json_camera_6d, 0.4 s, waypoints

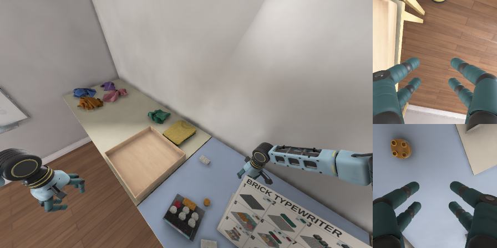R 321 283 685, 0 74 67, -91 28 -31, 45, tips 19 -31 131, 19 30 131, -19 31 131, -19 -31 131. L -428 264 479, 0 74 67, -49 59 -64, 45, tips 18 31 131, 19 -30 131, -19 -31 131, -19 30 131. Base. Camera 738, 0 -74 -67
{"right": {"position": [0.321, 0.283, 0.685], "rotation": [0.419, 0.609, -0.674, -0.908, 0.281, -0.311], "gripper": 0.045, "thumb": [0.019, -0.031, 0.131], "index": [0.019, 0.030, 0.131], "middle": [-0.019, 0.031, 0.131], "ring": [-0.019, -0.031, 0.131]}, "left": {"position": [-0.428, 0.264, 0.479], "rotation": [0.873, 0.327, -0.362, -0.488, 0.590, -0.644], "gripper": 0.045, "thumb": [0.018, 0.031, 0.131], "index": [0.019, -0.030, 0.131], "middle": [-0.019, -0.031, 0.131], "ring": [-0.019, 0.030, 0.131]}, "base": [0.000, 0.000, 0.000]}

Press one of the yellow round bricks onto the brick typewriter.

{"right": {"position": [0.399, 0.315, 0.688], "rotation": [0.294, 0.638, -0.712, -0.956, 0.201, -0.215], "gripper": 0.045, "thumb": [0.019, -0.031, 0.130], "index": [0.019, 0.031, 0.130], "middle": [-0.019, 0.031, 0.131], "ring": [-0.019, -0.031, 0.131]}, "left": {"position": [-0.428, 0.264, 0.479], "rotation": [0.873, 0.327, -0.362, -0.488, 0.590, -0.644], "gripper": 0.045, "thumb": [0.018, 0.031, 0.131], "index": [0.019, -0.031, 0.131], "middle": [-0.019, -0.031, 0.131], "ring": [-0.019, 0.031, 0.131]}, "base": [0.000, 0.000, 0.000]}
